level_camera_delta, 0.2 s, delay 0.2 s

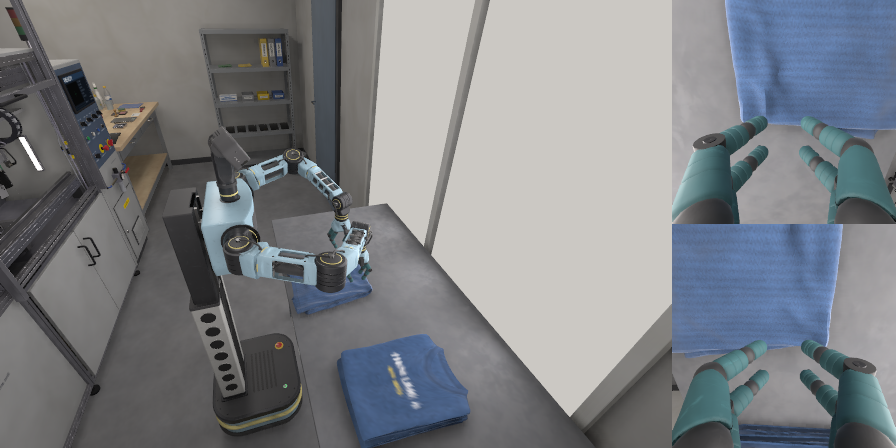R 86 873 925, -3 100 -1, 96 3 28, 35, tips 19 -25 131, 19 26 131, -19 26 131, -19 -25 131. L 24 873 1145, -3 100 -1, -96 -3 -28, 34, tips 19 25 131, 19 -25 131, -19 -26 131, -19 25 131. Base. Camera 1810, 0 56 83, 100 -1 0

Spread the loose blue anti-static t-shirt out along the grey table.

R459500482500500496501t500500501i500501500m500500500r500500500 L455500496501500497501t500500500i500500500m500500500r500500500 B500500500
